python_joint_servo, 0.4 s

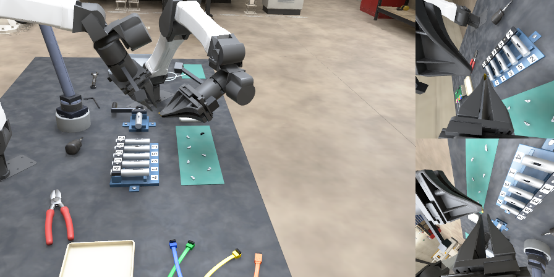R joints 45 -1 101 53 73 -107, 332 -16 170, 10 52 -85, -38 -77 -51, 11. L joints 24 38 68 78 32 3, 349 15 144, -38 -76 -52, 11 52 -84, 5. Camera 926 -707 588, -46 74 -49, 84 55 5
right.servo_j([0.782, -0.014, 1.758, 0.924, 1.272, -1.867])
right.gripper.move(0.011)
left.servo_j([0.411, 0.664, 1.192, 1.361, 0.552, 0.048])
left.gripper.move(0.005)

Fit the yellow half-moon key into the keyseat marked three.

right.servo_j([0.782, -0.012, 1.767, 0.914, 1.272, -1.863])
left.gripper.move(0.000)
